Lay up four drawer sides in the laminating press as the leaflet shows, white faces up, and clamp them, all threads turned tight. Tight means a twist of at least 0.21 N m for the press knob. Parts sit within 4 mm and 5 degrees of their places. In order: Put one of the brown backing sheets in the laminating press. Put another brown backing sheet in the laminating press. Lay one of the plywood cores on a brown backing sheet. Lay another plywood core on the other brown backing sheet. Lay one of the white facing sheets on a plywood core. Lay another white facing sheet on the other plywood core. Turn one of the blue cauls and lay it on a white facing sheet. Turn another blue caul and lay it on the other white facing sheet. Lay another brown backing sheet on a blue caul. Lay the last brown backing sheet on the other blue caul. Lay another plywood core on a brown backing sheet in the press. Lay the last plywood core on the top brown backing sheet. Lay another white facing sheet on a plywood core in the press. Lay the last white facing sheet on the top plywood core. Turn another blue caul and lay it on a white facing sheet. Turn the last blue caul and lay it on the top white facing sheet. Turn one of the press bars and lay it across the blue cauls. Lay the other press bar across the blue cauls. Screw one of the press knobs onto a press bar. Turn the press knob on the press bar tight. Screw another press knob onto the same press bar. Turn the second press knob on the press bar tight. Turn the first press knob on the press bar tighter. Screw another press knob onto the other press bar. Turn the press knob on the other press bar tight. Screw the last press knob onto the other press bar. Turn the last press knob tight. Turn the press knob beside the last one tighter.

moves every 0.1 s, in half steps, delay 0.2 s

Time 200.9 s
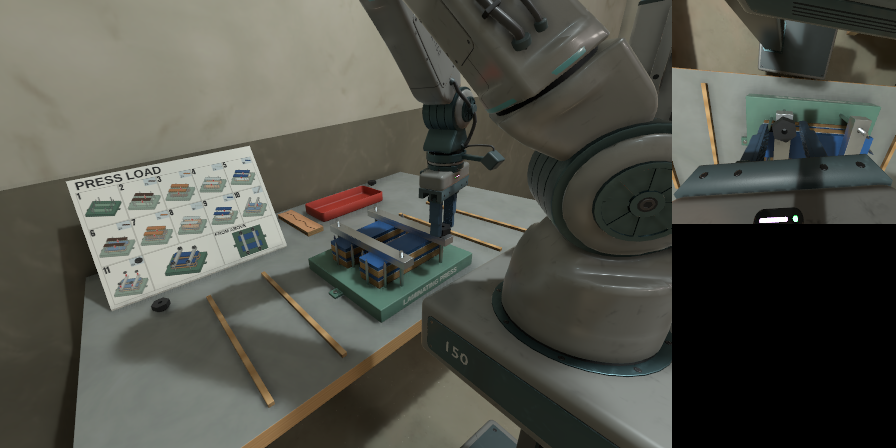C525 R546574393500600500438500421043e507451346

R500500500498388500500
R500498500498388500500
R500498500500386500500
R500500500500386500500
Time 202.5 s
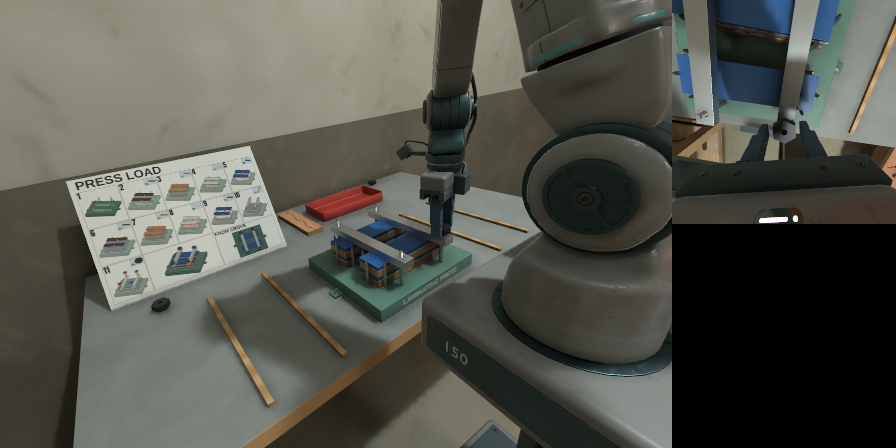C525 R546574393500600500556500583043e543438351

R500498500500392502500
R500498500500428500500
R500500500500470500500
hold
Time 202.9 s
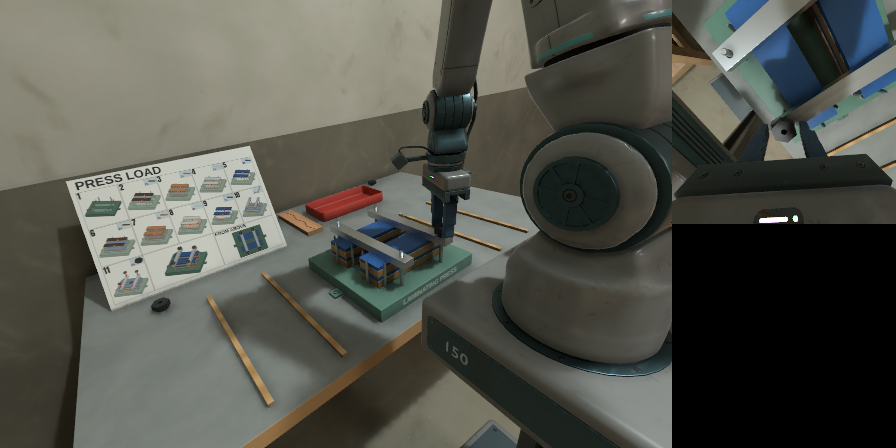C525 R546573393500600500480500598043e548437352

R500500500
R500500500500500500473
hold
hold
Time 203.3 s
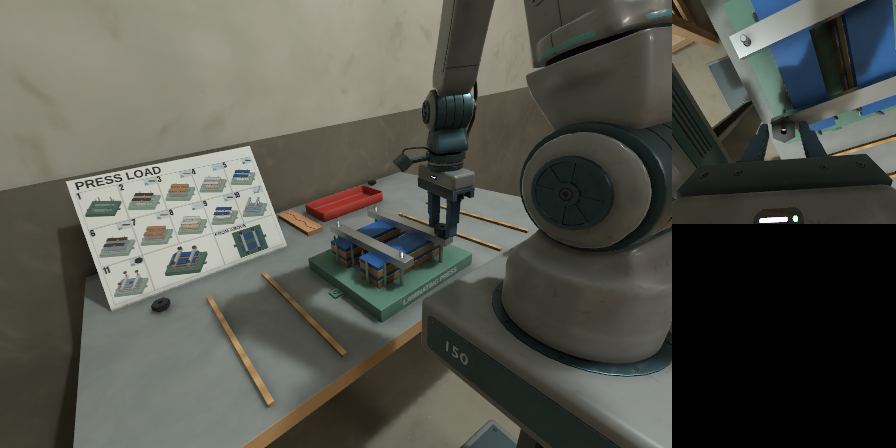C525 R546573393500600500467500594043e549437352

hold
R500500500500506500500
R500500500500542500500
R500500500500584500500
R500500500500608498500
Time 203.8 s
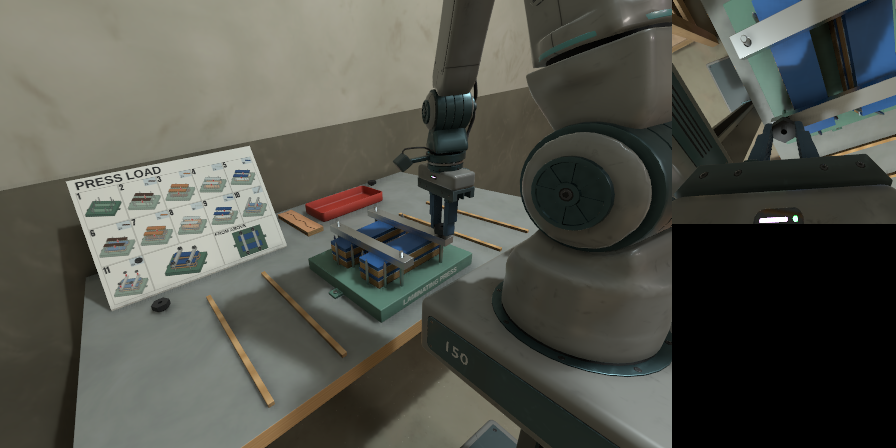C525 R546573393500600500468500595030e548437352

R500500500500612498500
R500500500500614498500
R500500500500614498500
R500500500500614498500
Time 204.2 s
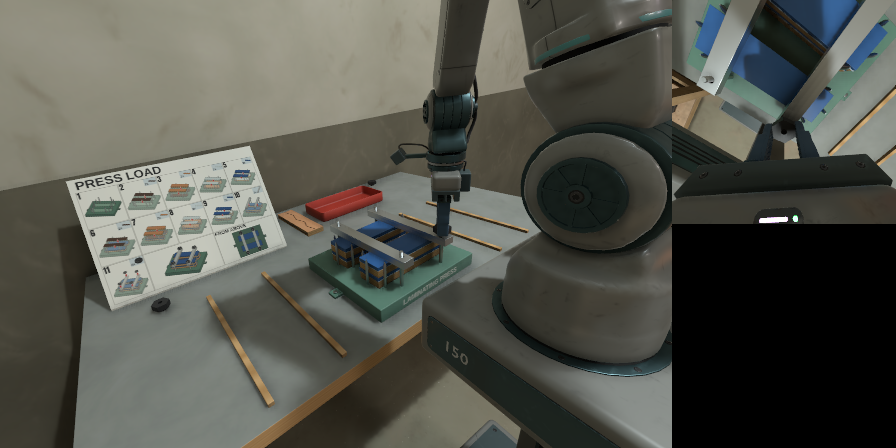C525 R546573393500600500534500594030e545438351

R500500500500612498500
R500500500500612498500e460508494
R500500500500614498500
R500500500500614498500
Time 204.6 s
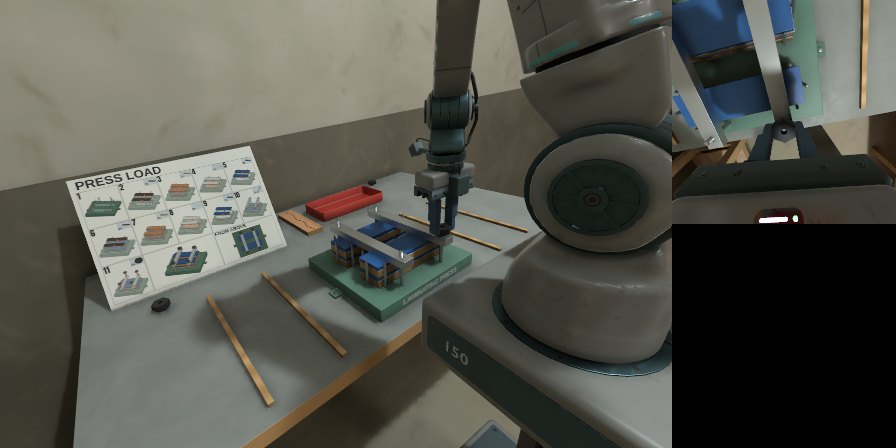C525 R546574393500600500592500540030e539438350

R500500500500614498500
R500500500500614498500
R500500500500614498500
R500500500500612498500
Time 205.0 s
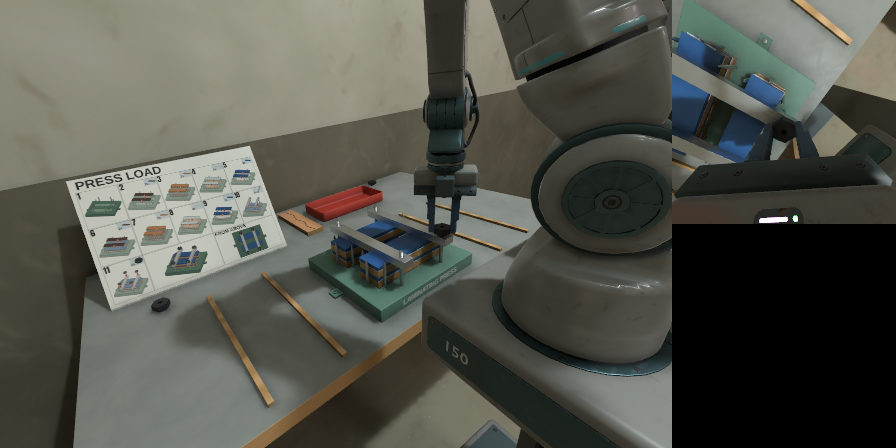C525 R546574393499600500592501461030e531440349

R500498500500612498500
R500498500500614498500
R500498500500614498500
R500498500500614498500
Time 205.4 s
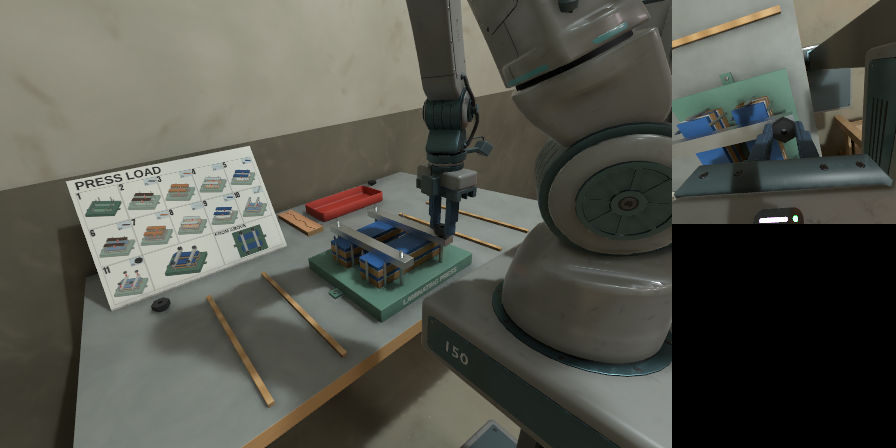C525 R546574393499600500535501406030e522443347

R500498500500612498500
R500498502498612498500
R500498502498614498500
R500498502500614498500
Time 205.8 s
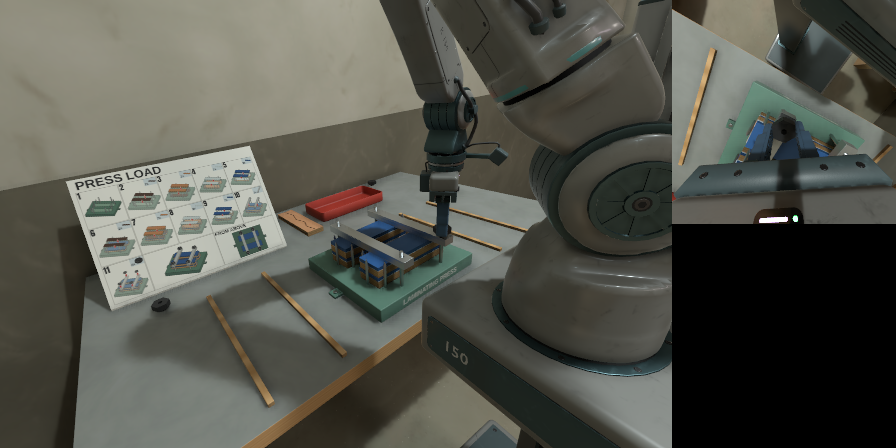C525 R546574392500600500456500410030e511449346

R500498502500614498500
R500498502500614498500
R500498502500610498500e448550497
R500498502500574500500
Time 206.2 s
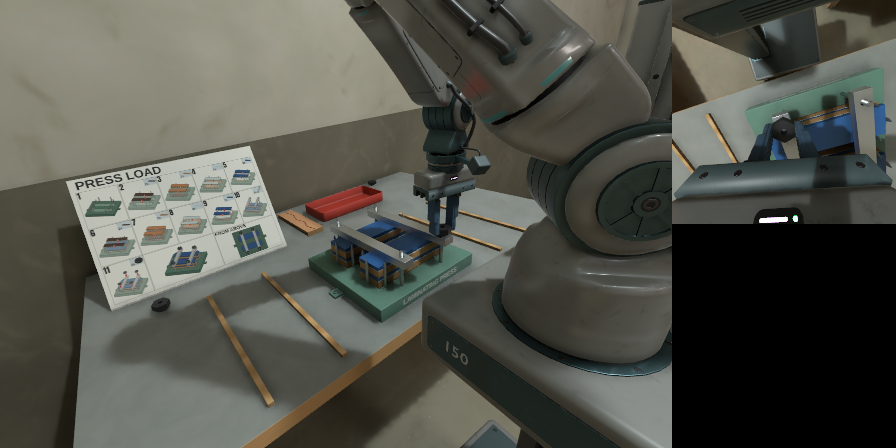C525 R546574392500600500405500470030e499458345

hold
hold
hold
R500500500500500500500
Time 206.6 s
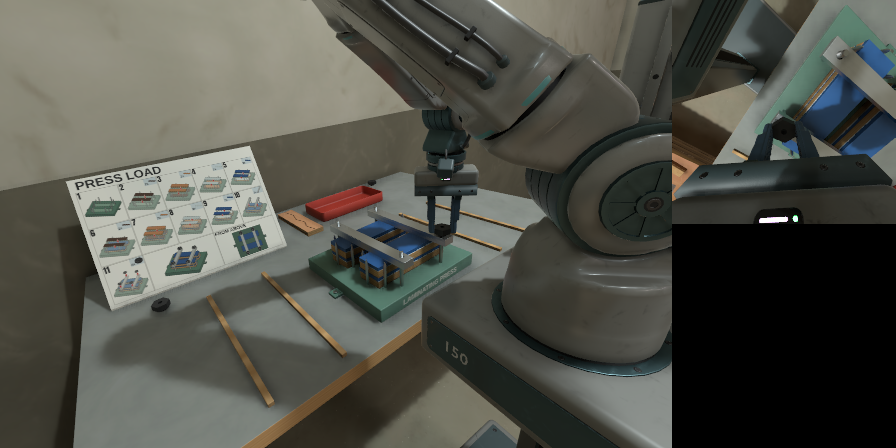C525 R546574392500600500403500522030e492464345

hold
hold
hold
R500500500500500500500
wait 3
R500500500500500500513
hold
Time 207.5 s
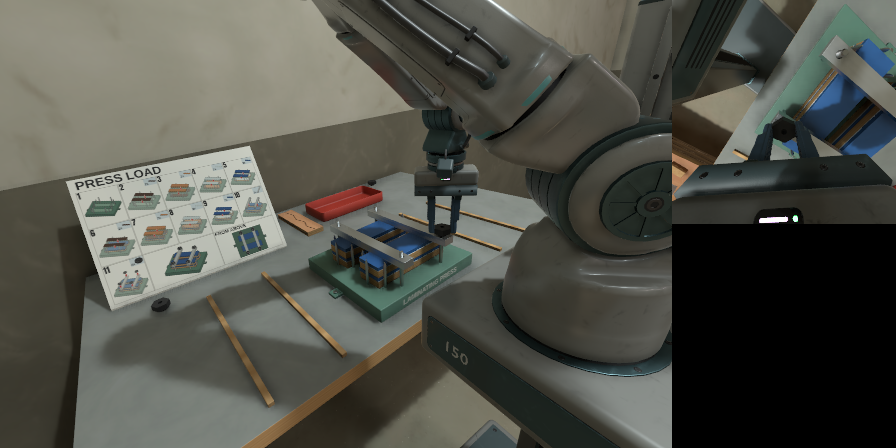C525 R546574392500600500403500523030e492464345

hold
hold
R500500500500492500500
R500498500500454500500
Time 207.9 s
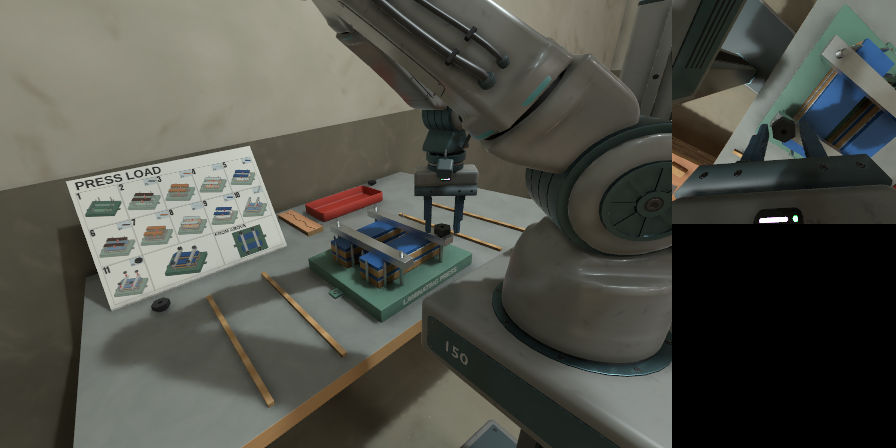C525 R546574392500600500403500523043e492464345

R500498502500412500500
R502498502500390500500
R502500500500388500500
R500500500500388500500
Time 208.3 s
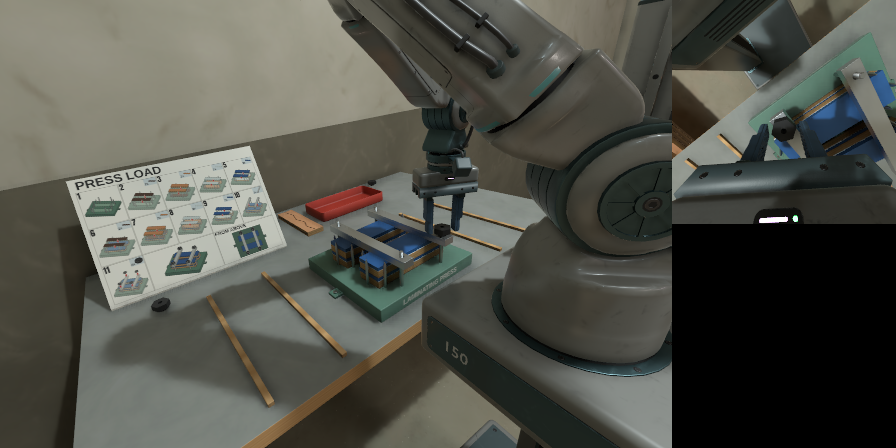C525 R546574393500600500402500482043e496461345

R500498500500388500500
R500498500500386500500
R500500498500386500500
R500500498500388500500
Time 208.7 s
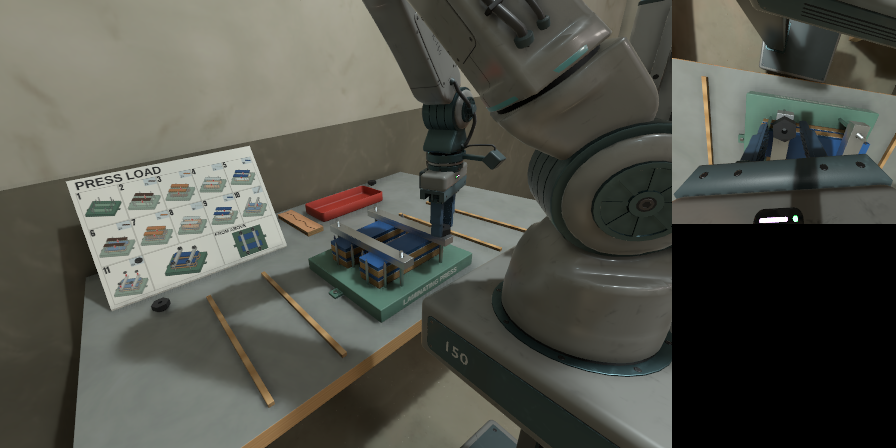C525 R546573393500600500444500417043e507452346

R500500500498388500500
R500500500498388500500
R500500500500388500500
R500498500500388500500
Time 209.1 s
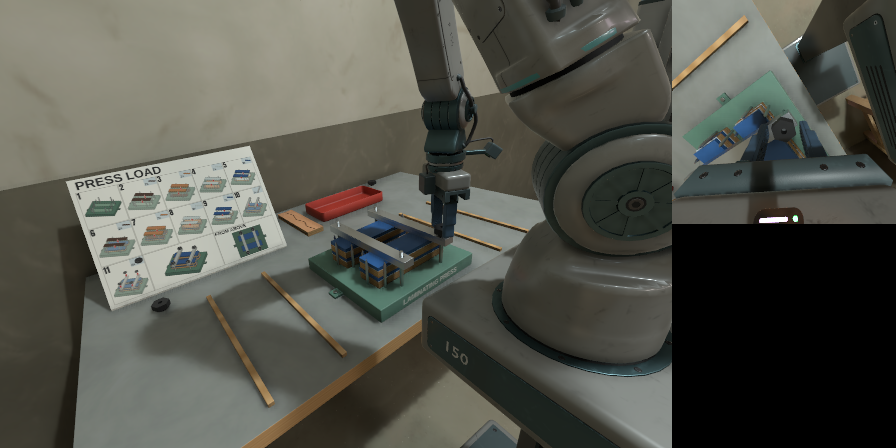C525 R546574393500600500522500402043e518445347

R500498500500388500500
R500500500498388500500
R500500500498388500500
R500500500498388502500
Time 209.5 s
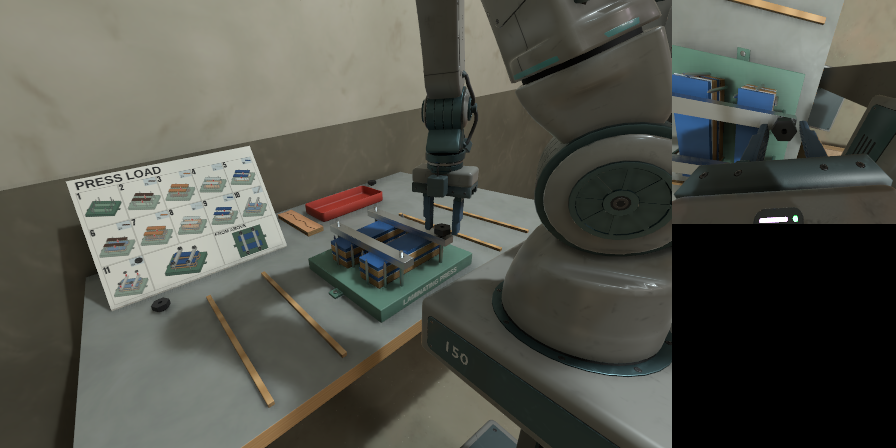C525 R546573393500600500585500448043e529441348

R500500500500388502500
R500500500500388502500
R500500498500386500500
R500500500500386500500
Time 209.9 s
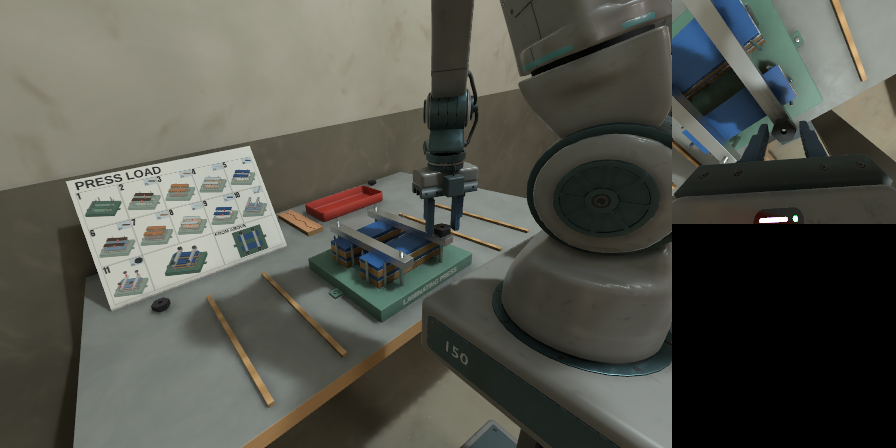C525 R546574393500600500597500525043e537439350

R500500500500388500500
R500500500500388500500
R500500500500388500500
R500500500498388500500
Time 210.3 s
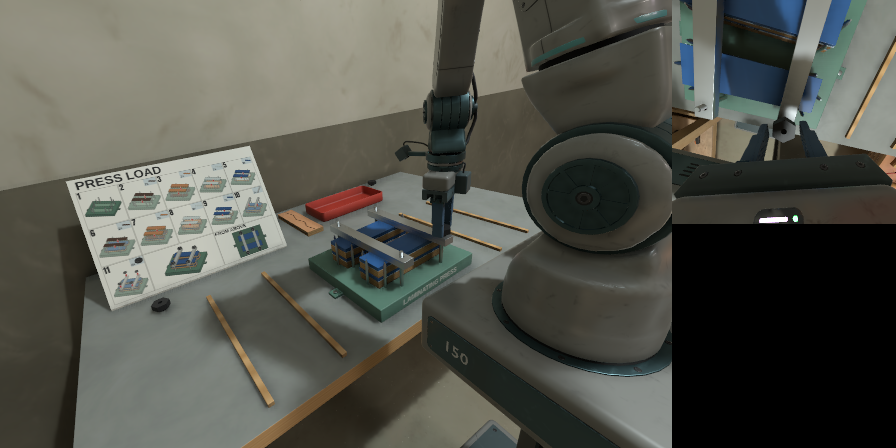C525 R546574393500600500548500588043e543438351

R500500500498396502500
R500500500500432502500
hold
hold
